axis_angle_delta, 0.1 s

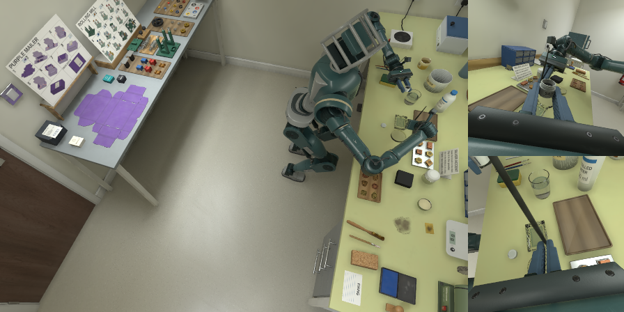R 477 -71 905, 1 70 -72, 100 0 1, 5. L 401 85 975, 43 -90 -6, -90 -43 0, 24. Base. Camera -57 -1132 2184, -22 42 -88, 94 32 -8

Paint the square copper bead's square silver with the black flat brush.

right position: -2.2 3.6 -0.3; rotation: 0.67 0.19 0.72 0.1; gripper: 0.0
left position: 0.0 0.0 0.0; gripper: 0.0
base: 0.0 0.0 0.0
